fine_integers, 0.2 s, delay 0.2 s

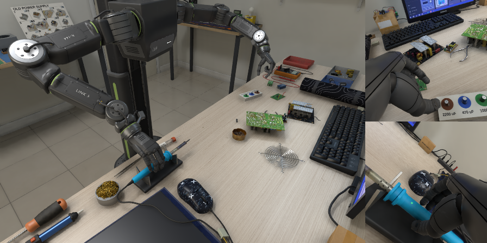R 379 -456 47, 26 -1 -97, 95 -19 26, 27, tips 13 18 105, 17 57 105, 3 57 105, -10 57 103, -23 53 92. L 545 277 107, -14 -48 -87, -96 27 0, 18, tips 13 -18 104, 13 -60 106, 5 -37 62, -8 -34 56, -18 -33 50. Base. Camera 689 -849 553, -39 72 -57, 88 48 -1
37885,-45647,4702,22790,18760,2909,2675,1253,1756,10461,1728,5673,10530,312,5707,10521,-1040,5692,10266,-2274,5349,9185,54535,27676,10688,16212,-21434,4305,1781,1262,-1822,10422,1285,-6044,10556,547,-3682,6237,-794,-3413,5579,-1817,-3268,5034,0,0,0

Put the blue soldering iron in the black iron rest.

37878,-45644,4709,22793,18777,2924,4244,1252,1178,10452,1729,6685,10534,314,6571,10517,-1039,6645,10264,-2281,6815,9204,54531,27683,10686,16210,-21432,4312,1797,1276,-1852,10422,1281,-6050,10554,461,-3686,6200,-797,-3390,5527,-1794,-3275,4994,-2,2,0
